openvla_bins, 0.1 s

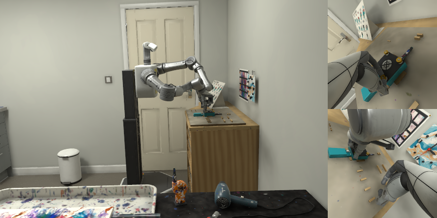R 350 -18 2268, 4 98 18, 83 -14 54, 6, tips 17 35 122, 18 67 124, 7 47 80, -10 44 71. L 368 23 2492, 4 98 18, -31 19 -93, 3, tips 17 -37 122, 18 -65 124, 7 -49 68, -11 -46 60. Base. Camera 1437, -4 -98 -18

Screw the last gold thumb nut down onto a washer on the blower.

128 128 128 128 128 128 15 128 128 128 128 128 128 128 128 128 128 128 128 128 127 128 129 168 137 1 128 128 128 128 128 128 128 128 128 128 128 128 128 128 128
